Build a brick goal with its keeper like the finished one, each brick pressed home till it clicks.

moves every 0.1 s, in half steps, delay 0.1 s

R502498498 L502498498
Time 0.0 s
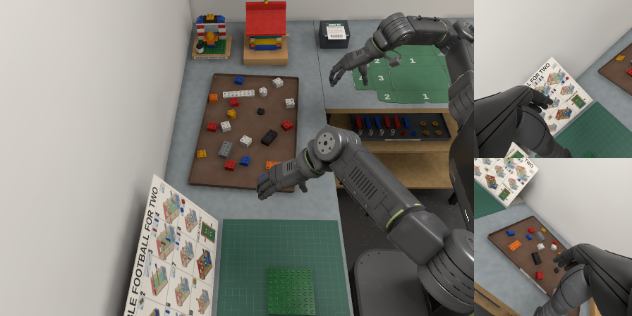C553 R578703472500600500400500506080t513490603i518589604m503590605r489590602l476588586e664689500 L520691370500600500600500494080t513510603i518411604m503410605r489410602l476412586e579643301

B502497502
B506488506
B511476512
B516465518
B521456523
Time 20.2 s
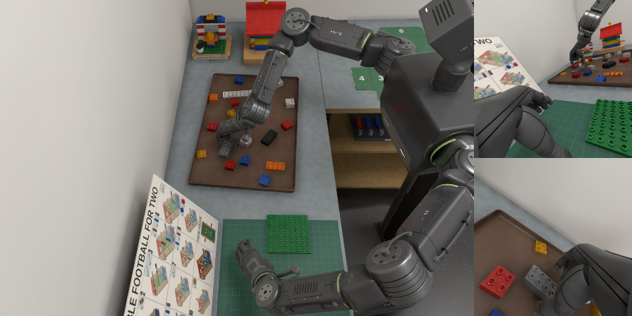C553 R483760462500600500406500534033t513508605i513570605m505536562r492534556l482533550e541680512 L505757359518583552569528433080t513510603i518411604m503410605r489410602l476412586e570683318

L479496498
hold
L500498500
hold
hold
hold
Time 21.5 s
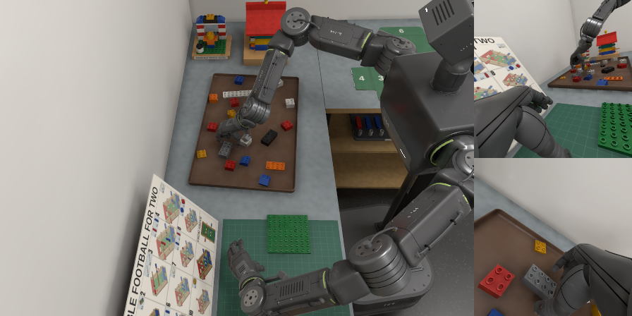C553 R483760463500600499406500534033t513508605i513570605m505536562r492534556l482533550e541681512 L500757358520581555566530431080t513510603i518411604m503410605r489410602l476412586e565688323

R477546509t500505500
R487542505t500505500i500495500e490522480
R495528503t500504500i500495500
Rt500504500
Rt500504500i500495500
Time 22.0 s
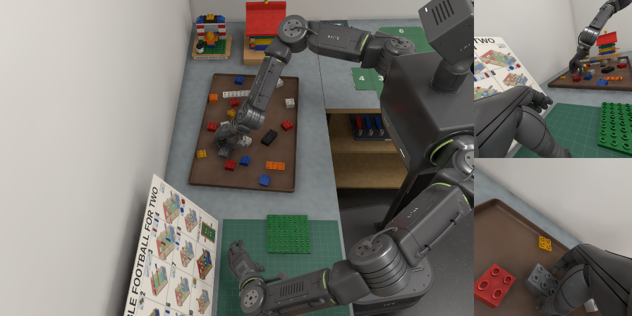C553 R479768464500600499406500534023t513514605i513564605m505536562r492534556l482533550e540685509 L500757358520581555566530431080t513510603i518411604m503410605r489410602l476412586e565688322

R502494502t500504500i500496500
R504470499t500505500i500496500
R505442497t500502500i500495500
R513426477500496500500t500511498i501490498m500500499r500500499l501500499
R525426452500494500500t502522493i503479493m500500497r500500497l501500498e498458490 L502498502
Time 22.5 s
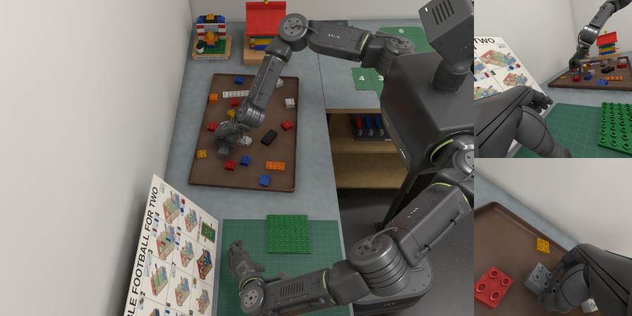C553 R479763464500600500406500534017t513518605i513559606m505536562r492534556l482533550e541681511 L500757358520581555566530431080t513510603i518411604m503410605r489410602l476412586e565688322

R538446420500490500500t503531488i505471488e487468466
R548470398502488500500m500500497l501500498e476484444
R553486384502488500500t503531488i505470487m500500497r500500498l501500498e474494434
R554494380500488500500r500500498e471500422
R556498380500486498500m500500497r500500498l500500498e474506418
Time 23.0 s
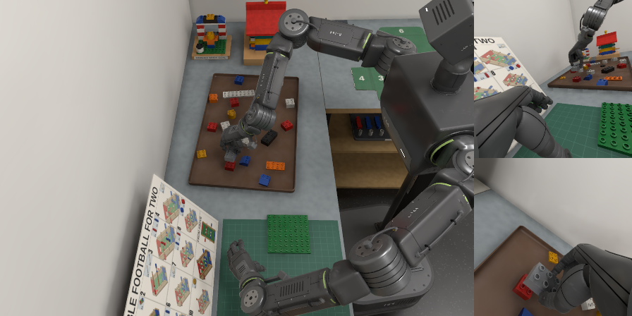C553 R488754444500600500403499526014t513520604i513558605m505536558r492534552l483533547e536677500 L500757358520581555566530431080t513510603i518411604m503410605r489410602l476412586e565688323

R558500379500486498500e478492405
R559506381498486500500m500500497r500500498l500500498e482490397
R555508382498486500500e487494392
R555514382498488500500
R555518384500488500500t505530488m500501499r500501498l500501499
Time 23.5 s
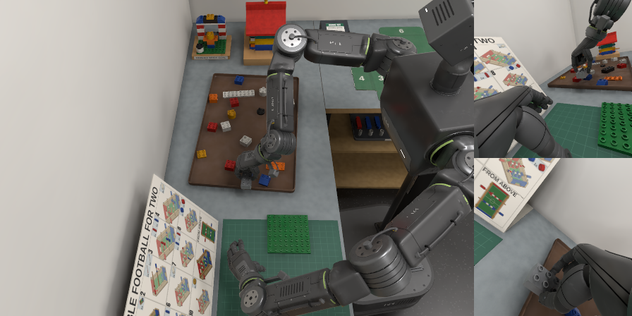C553 R500755417500600500401500516014t512520604i514558605m505536554r492533550l482533545e533676478 L500757358520581555566530431080t513510603i518411604m503410605r489410602l476412586e565688322

R555524384500486500500
R554526386498486500500e509530400
R550528391498488500500e513544407
R547526402498490500500e516566429
R536528429e514578452
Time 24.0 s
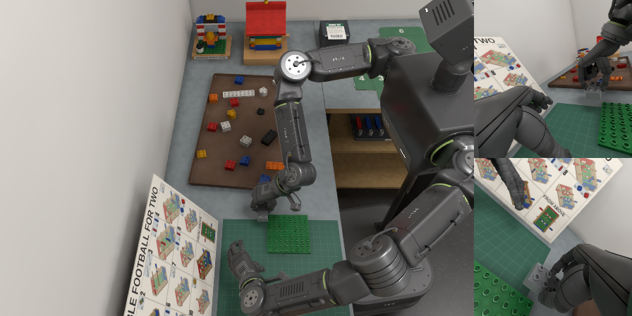C553 R511760393500600500400500507015t513520604i514558605m505537553r492534548l482534544e534682460 L500757358520581555566530431080t513510603i518411604m503410605r489410602l476412586e565688323

R523528456498496500500e513572473
R510520481
R505510493
hold
hold
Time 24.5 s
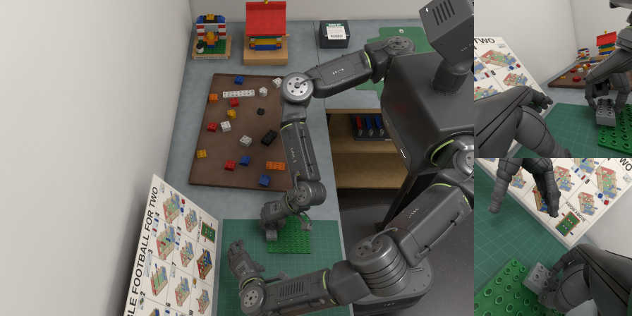C553 R516765383500600500400500504015t513520604i514558605m505537553r492534548l482534544e536694453 L500757358520581555566530431080t513510603i518411604m503410605r489410602l476412586e565688323

hold
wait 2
R501498504
R501498506
hold
hold
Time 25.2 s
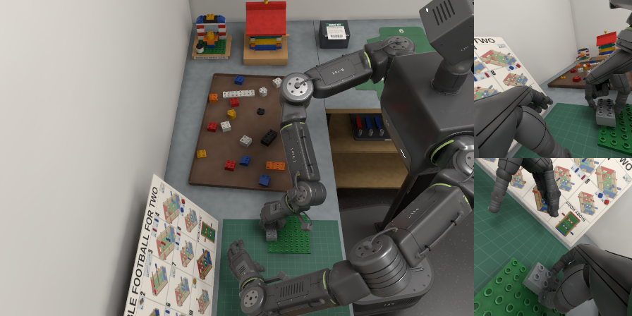C553 R516765383500600500400500504015t513520604i514558605m505537553r492534548l482534544e536694454 L500757358520581555566530431080t513510603i518411604m503410605r489410602l476412586e565688323

hold
R506500499500502502500
R508504498500504502500
R508506498502504502500
R504506501t505530488m500501499r500501499l500501499
R502506502
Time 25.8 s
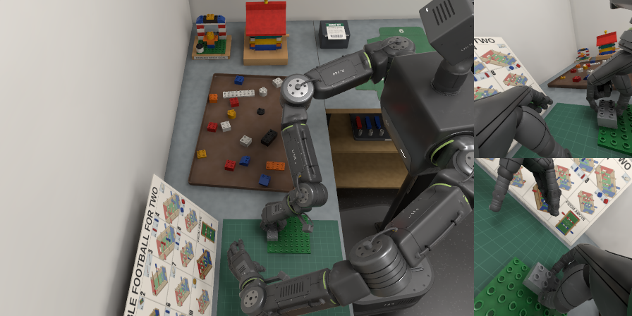C553 R517766383499600500400499506015t513520604i514558605m505537553r492534548l482534544e537695452 L500757358520581555566530431080t513510603i518411604m503410605r489410602l476412586e565688323

hold
hold
Rr499501500
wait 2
R500510502
R500516502
R501522504
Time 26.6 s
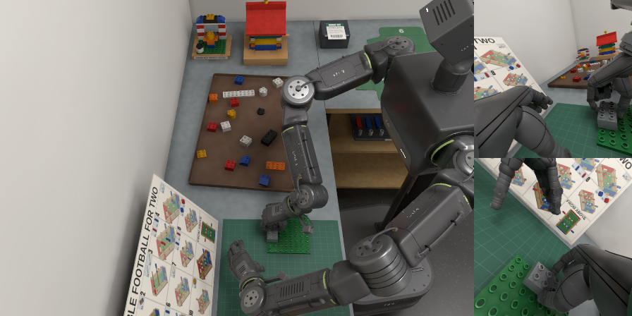C553 R517767383499600501400499506015t514520604i514558605m505538552r491536547l482535543e537696452 L500757358520581555566530431080t513510603i518411604m503410605r489410602l476412586e565688323

R501526504e504528501
R501526504500500500500t502531488
hold
hold
hold
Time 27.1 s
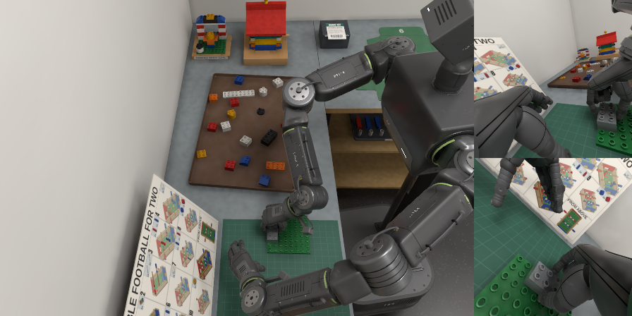C553 R517768383498600500400498506015t513520604i514558605m505538552r491536547l482535543e537698452 L500757358520581555566530431080t513510603i518411604m503410605r489410602l476412586e565688323

R501508504t501516496i501484496
R501498504t501500500i500499500e499486494
R501494504t500499500i500501500
R501488506t500499500i501501500
R501470522500492500500t500499500i501502500
R495452546500484500500t500498500i500502500e480446551
